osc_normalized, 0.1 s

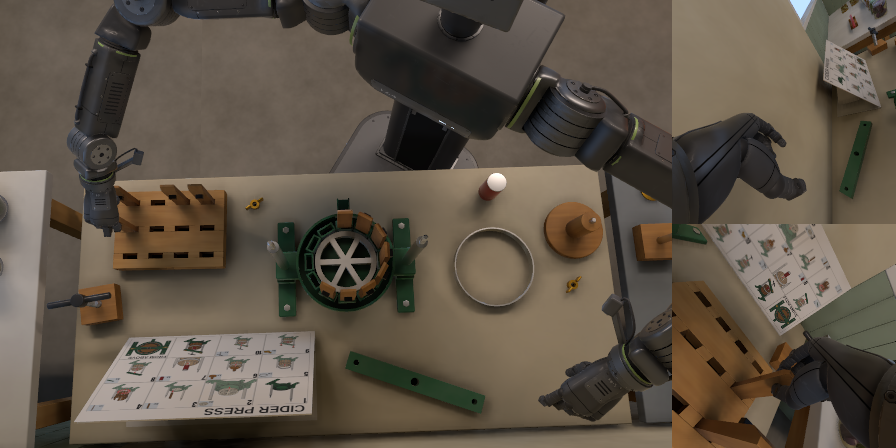R 556 -463 861, 12 -18 -98, 81 58 0, 7, tips 14 33 103, 19 53 104, 3 51 103, -8 33 56, -18 33 50. L 432 399 1142, 10 -4 -99, -93 34 -11, 32, tips 13 -9 104, 13 -70 106, 5 -36 62, -9 -34 56, -18 -32 50. Base. Camera 550 77 2048, -18 -11 -98, -50 87 0

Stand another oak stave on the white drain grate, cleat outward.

[0.000, 0.006, 0.092, 0.000, 0.002, -0.014, 1.00, 0.000, 0.000, 0.000, 0.000, 0.000, 0.000, 0.000, 0.000, 0.000, 0.000, 0.000, 0.000, 0.000, 0.000, 0.000, 0.000, 0.000, 0.000, 0.000, 0.000, 0.000, 0.20, 0.000, 0.000, 0.000, 0.000, 0.000, 0.000, 0.000, 0.000, 0.000, 0.000, 0.000, 0.000, 0.000, 0.000, 0.000, 0.000, 0.000, 0.000]
